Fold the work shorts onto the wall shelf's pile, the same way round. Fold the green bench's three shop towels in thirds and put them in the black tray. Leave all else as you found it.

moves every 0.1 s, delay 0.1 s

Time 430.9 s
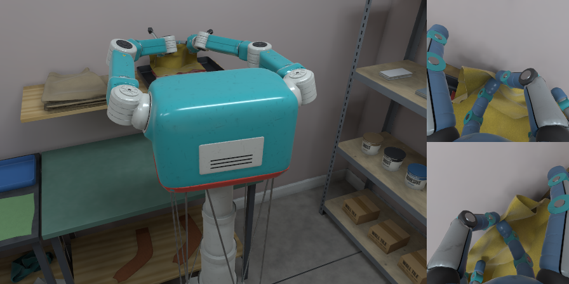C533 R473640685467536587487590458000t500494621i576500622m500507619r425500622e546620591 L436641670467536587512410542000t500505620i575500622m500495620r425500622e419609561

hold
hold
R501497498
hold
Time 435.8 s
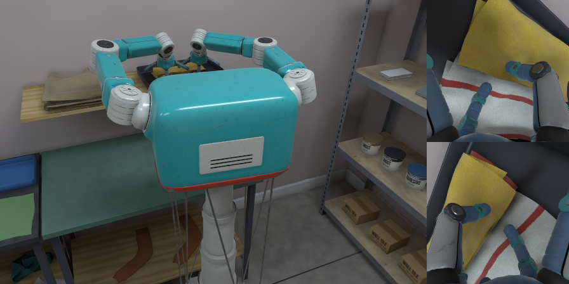C533 R484658658494579561507561421029t500478623i596500609m500521623r409500613e551616592 L448658644494580560493440579029t500522623i596500609m500479623r404500608e405607557

R504481490t500496500m500504500e507486501 L504481490t500504500m500496500
R503475492t500496500m500504500 L503475492m500496500
R502470493t500496500m500504500 L503470493t500504500m500496500
R501470494 L502470494
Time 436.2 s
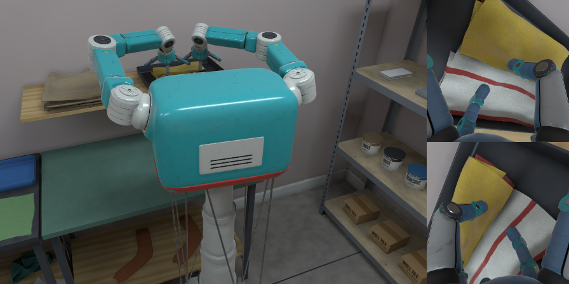C533 R485649654494579561507561421038t500474623i596500609m500525623r410500614e555611592 L449650641494580560492439579038t500526623i596500608m500475623r404500608e404603555

R501480497 L501480496
hold
hold
R500499499
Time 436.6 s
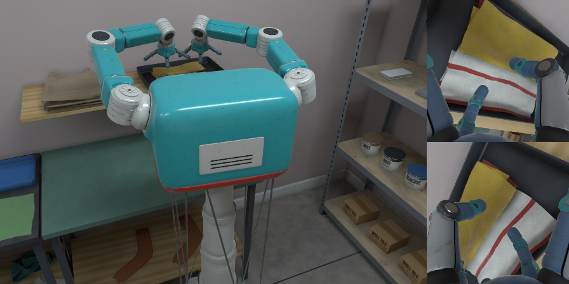C533 R485643653495579561507561421042t500472623i596500609m500527623r410500614e555607592 L450643640494580560492440579042t500528623i596500608m500473623r404500608e404599554

R501498498t500499500m500502500 Lt500501500m500498500
R502496496 L499496495500501502500
R504495494t500496500m500504500 L497493492501503504500t500504500m500496500
R507493492 L495489489501504507500
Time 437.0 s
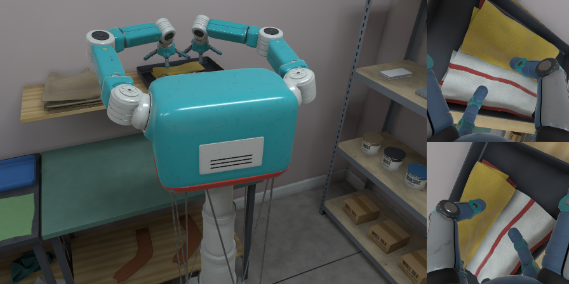C533 R486642653494579561507561421045t500471623i596500609m500529623r410500614e556607592 L449642638493579561496439579045t500529623i596500608m500471623r404500608e403598553

R509491490t500496500m500504500 L494486485500505509500t500504500m500497500
R512488487t500495500m500506500 L493483480500507512500t500505500m500495500e492482489
R514486485m500504500 L491481477501508514500t500503500m500496500
R515485484t500492500m500508500 L489480475501508515500t500507500m500492500
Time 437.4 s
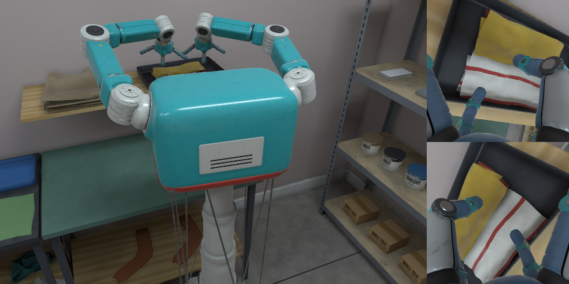C533 R491638648494579561507561421056t500465623i596500609m500535623r410500614e563604593 L445636631486577563514439578055t500534623i596500608m500466623r404500608e400591549

R515485484t500496500m500504500 L489479475500509515500t500503500m500496500
R515486483t500491500m500509500 L489478475500509515500t500509500m500491500
R515487482t500497500m500504500 L489479474500509516500t500503500m500497500
R515489482t500491500m500510500 L488480474501509516500t500510500m500490500
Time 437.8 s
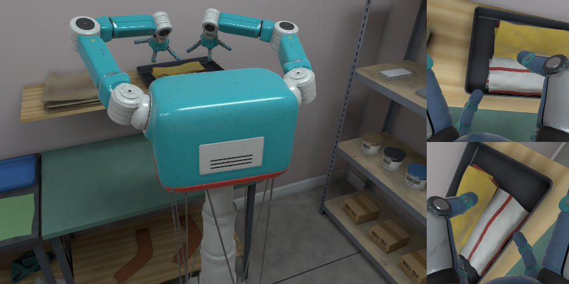C533 R497632641494579561507561421071t500458623i596500609m500542623r410500614e571601592 L440627620478572566538445574069t500541623i596500608m500459623r404500608e395583542

R515490481t500497500m500504500 L487481474501509515500t500503500m500496500
R514492479t500490500m500511500 L485483474500509515500t500510500m500489500
R514494478t500497500m500504500 L483485474500509516500t500503500m500496500
R514495478t500490500m500511500 L483486474501510516500t500511500m500489500
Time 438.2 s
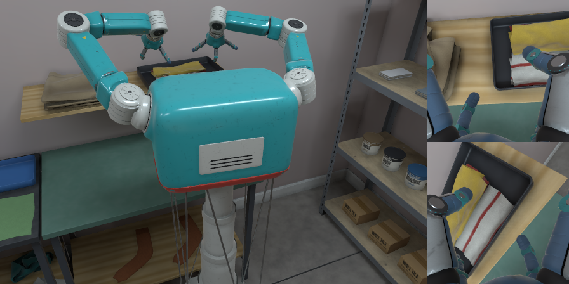C533 R504629632494579561507561421087t500450623i596500609m500550623r410500614e578599591 L433620610471565570560456566085t500549623i596500608m500451624r404500608e388578533

R514495478t500496500m500504500 L483486474501510515500t500504500m500496500e485490474
R514495478t500489500m500510500 L482487474500509515500t500511500m500489500
R514495478t500497500m500503500 L482486474500509515500t500503500m500497500
R514496478t500490500m500510500 L482486474501510515500t500510500m500489500
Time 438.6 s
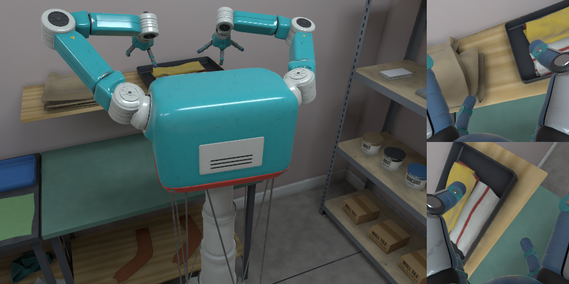C533 R509628624494579561507561421101t500443624i596500609m500557624r410500614e583598590 L426615600468559575576469557100t500557624i596500608m500444624r404500608e383575524

R514496478t500499500m500502500 L482487474501510515500t500502499m500497499
R513495478t500491500m500510500 L483487475500509515500t500510499m500490499
R513495480t500498499m500502499 L484487476500508514500t500502499m500498499
R511496483t500491500m500509500e509493495 L486489479501507512500t500507501m500490500
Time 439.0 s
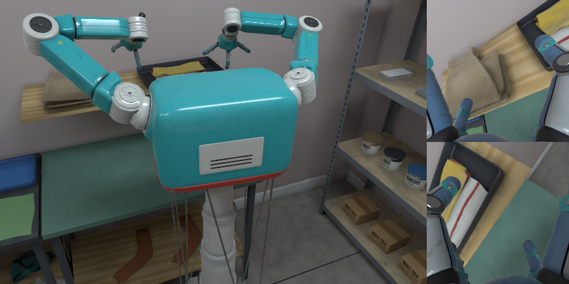C533 R515627615494579561507561421115t500436624i596500609m500564624r410500614e589596588 L419610590467551580589487544115t500564623i596500608m500436623r404500608e376575511

R509497485t500497500m500503500 L488490483501506510500t500501500m500498500
R506497489t500493500m500507500 L491493488500505507500t500507500m500493500
R505498493 L495495491500503505500
R503498496 L497497495
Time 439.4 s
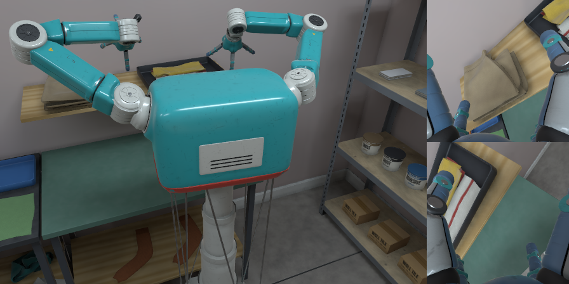C533 R518626609494579561507561421126t500428623i596500609m500572623r410500614e593594586 L414606583468545583593499536126t500571623i596500608m500428623r404500608e370578500

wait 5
R500499499
hold
hold
hold
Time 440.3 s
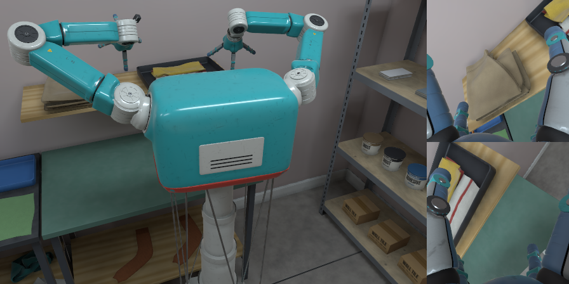C533 R519626609494579561507561421126t500427623i596500609m500573623r410500614e593594586 L413606583468545583593500536126t500573623i596500608m500427623r404500608e370578499

hold
R500499500
hold
R500499499
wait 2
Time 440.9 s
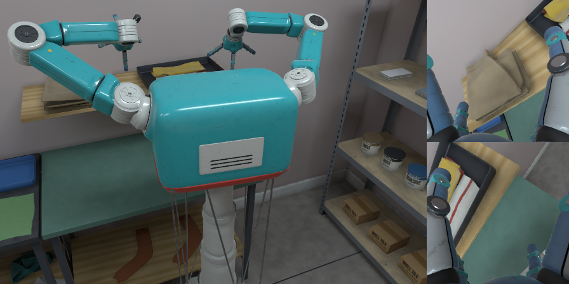C533 R519626609494579561507561421126t500427623i596500609m500573623r410500614e593594586 L413606583468545583593500536126t500573623i596500608m500427623r404500608e370578499

hold
hold
hold
hold
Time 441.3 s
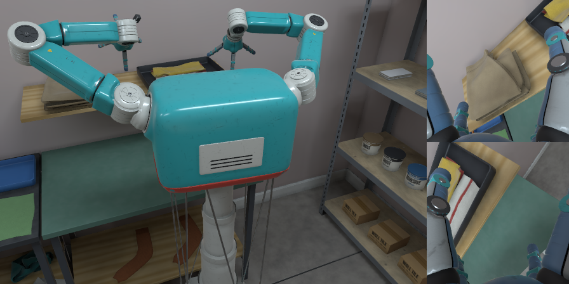C533 R519626609494579561507561421126t500427623i596500609m500573623r410500614e593594586 L413606583468545583593500536126t500573623i596500608m500427623r404500608e370578499

hold
hold
hold
hold
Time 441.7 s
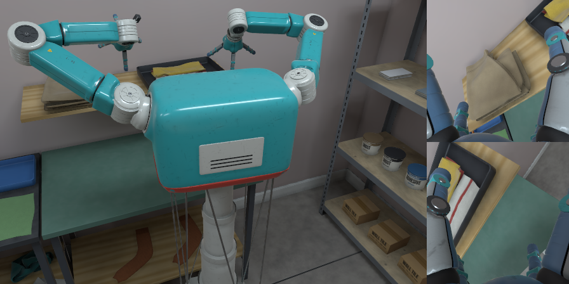C533 R519626609494579561507561421126t500427623i596500609m500573623r410500614e593594586 L413606583468545583593500536126t500573623i596500608m500427623r404500608e370578499

done
